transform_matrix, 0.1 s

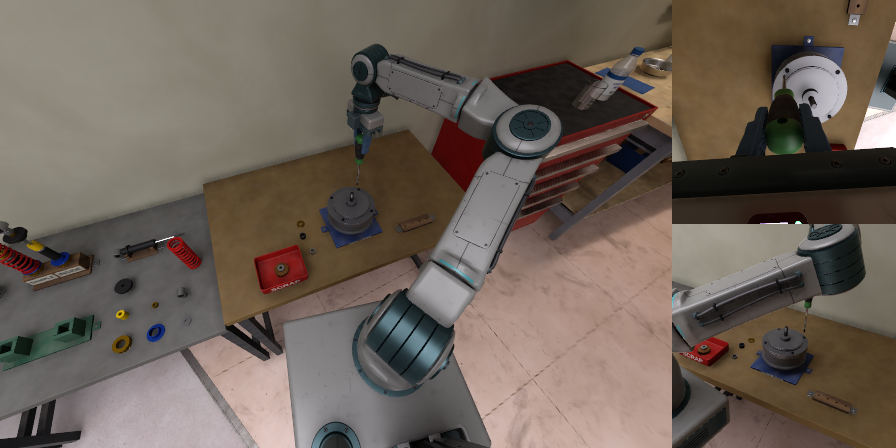R 595 -76 288, 0 1 -100, -96 -28 0, 31. Base. Head -12 55. Camera -7 134 797, 55 -12 -82, -22 -98 0
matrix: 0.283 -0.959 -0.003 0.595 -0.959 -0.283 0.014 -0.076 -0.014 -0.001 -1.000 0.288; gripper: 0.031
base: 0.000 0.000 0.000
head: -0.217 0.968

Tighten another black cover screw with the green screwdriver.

matrix: 0.684 -0.729 0.000 0.595 -0.729 -0.684 0.011 -0.075 -0.008 -0.007 -1.000 0.286; gripper: 0.022
head: -0.216 0.968
